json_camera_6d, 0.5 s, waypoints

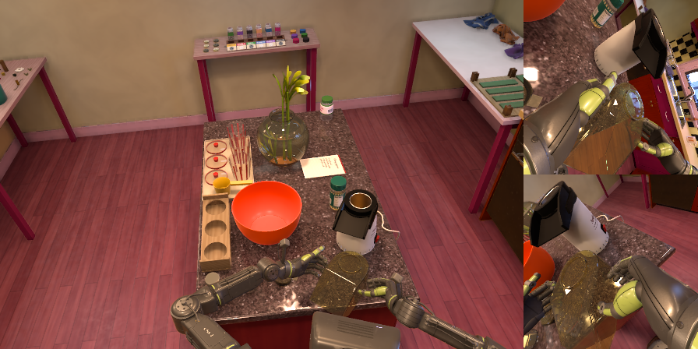R 356 385 1394, -71 11 69, 66 -25 71, 51, tips 17 14 124, 21 79 126, 4 80 125, -12 80 122, -27 82 109. L 232 333 1430, 95 29 -13, -21 25 -95, 0, tips 65 -96 79, 23 -80 105, 4 -85 112, -13 -78 106, -31 -68 92. Base. Camera 2267, -7 -74 -66
{"right": {"position": [0.356, 0.385, 1.394], "rotation": [-0.251, -0.963, -0.102, 0.657, -0.247, 0.712], "gripper": 0.051, "thumb": [0.017, 0.014, 0.124], "index": [0.021, 0.079, 0.126], "middle": [0.004, 0.080, 0.125], "ring": [-0.012, 0.080, 0.122], "little": [-0.027, 0.082, 0.109]}, "left": {"position": [0.232, 0.333, 1.430], "rotation": [0.243, -0.924, -0.294, -0.210, 0.245, -0.946], "gripper": 0.000, "thumb": [0.065, -0.096, 0.079], "index": [0.023, -0.080, 0.105], "middle": [0.004, -0.085, 0.112], "ring": [-0.013, -0.078, 0.106], "little": [-0.031, -0.068, 0.092]}, "base": [0.000, 0.000, 0.000]}

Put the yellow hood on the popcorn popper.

{"right": {"position": [0.340, 0.321, 1.328], "rotation": [-0.279, -0.953, -0.119, 0.601, -0.270, 0.752], "gripper": 0.052, "thumb": [0.019, 0.012, 0.125], "index": [0.023, 0.077, 0.126], "middle": [0.004, 0.080, 0.125], "ring": [-0.012, 0.081, 0.122], "little": [-0.027, 0.082, 0.109]}, "left": {"position": [0.229, 0.278, 1.352], "rotation": [0.241, -0.925, -0.294, -0.238, 0.237, -0.942], "gripper": 0.000, "thumb": [0.065, -0.096, 0.079], "index": [0.023, -0.080, 0.105], "middle": [0.004, -0.081, 0.115], "ring": [-0.013, -0.079, 0.106], "little": [-0.031, -0.068, 0.092]}, "base": [0.000, 0.000, 0.000]}
